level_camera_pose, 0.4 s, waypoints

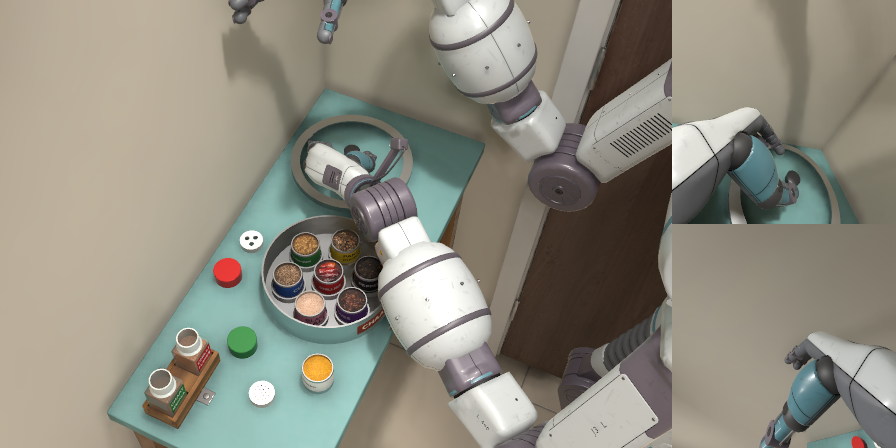R -72 779 902, -52 9 -85, -84 11 53, 119, tips 21 -14 152, 30 130 154, 6 130 155. L 18 1169 993, 23 61 76, 96 0 -29, 34, tips 21 -21 153, 21 -96 154, 8 -54 93. Camera 1248, 0 81 58, 100 0 0
R482695475448509415416511553119t500500500i500500500m500500500 L504792498523561576596500471034t500500500i500500500m500500500

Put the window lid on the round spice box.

R482695475448509415416512553119 L505794500522561576596500472034t500498500i500502500
